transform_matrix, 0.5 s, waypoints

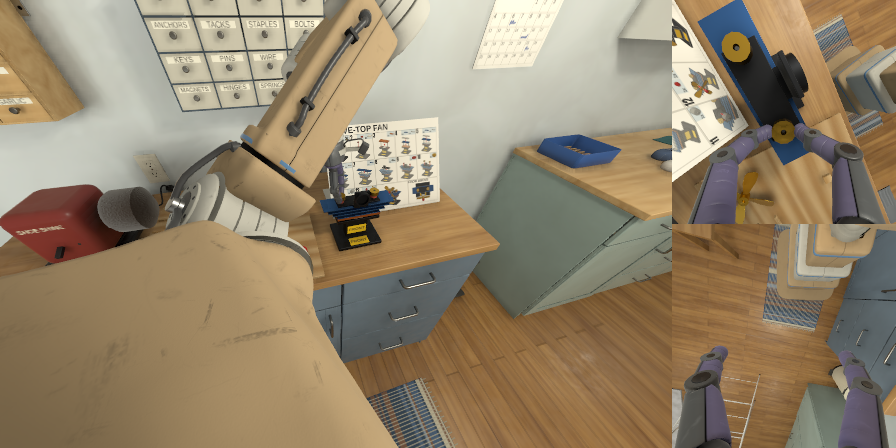R 295 -181 255, 0 0 -100, 0 100 0, 126, tips 0 -74 146, 0 74 147. L 278 534 166, 9 -15 -99, -58 -81 7, 21, tips 0 19 146, 0 -19 146. Base. Head 65 42. Camera 54 77 520, 31 67 -67, 91 -42 0
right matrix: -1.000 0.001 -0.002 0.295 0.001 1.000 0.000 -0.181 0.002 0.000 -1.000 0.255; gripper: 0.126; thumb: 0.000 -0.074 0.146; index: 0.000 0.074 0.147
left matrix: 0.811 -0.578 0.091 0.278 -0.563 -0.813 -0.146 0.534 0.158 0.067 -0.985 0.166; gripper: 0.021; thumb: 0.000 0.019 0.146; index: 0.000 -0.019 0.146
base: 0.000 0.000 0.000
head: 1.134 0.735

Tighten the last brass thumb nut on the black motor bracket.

right matrix: -1.000 0.001 -0.001 0.295 0.001 1.000 0.000 -0.181 0.001 0.000 -1.000 0.255
left matrix: 0.821 -0.563 0.093 0.278 -0.548 -0.824 -0.147 0.534 0.159 0.070 -0.985 0.175; gripper: 0.027; thumb: 0.000 0.022 0.146; index: 0.000 -0.023 0.147
